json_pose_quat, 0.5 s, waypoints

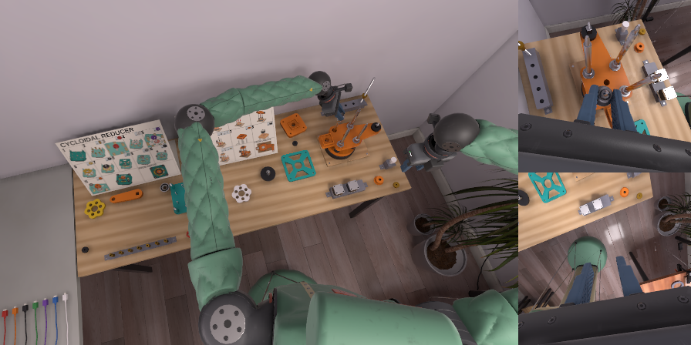R 527 -242 521, -1 0 -100, 21 -98 0, 35. L 858 -107 257, -11 -60 -79, -98 18 0, 20. Base. Camera 170 178 1329, 35 3 -94, 8 -100 0
{"right": {"position": [0.527, -0.242, 0.521], "rotation": [0.000, -0.994, -0.105, 0.003], "gripper": 0.035}, "left": {"position": [0.858, -0.107, 0.257], "rotation": [0.245, 0.607, -0.728, 0.206], "gripper": 0.020}, "base": [0.000, 0.000, 0.000]}

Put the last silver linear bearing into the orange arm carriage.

{"right": {"position": [0.527, -0.243, 0.521]}, "left": {"position": [0.857, -0.108, 0.189], "rotation": [0.247, 0.607, -0.727, 0.205], "gripper": 0.017}}
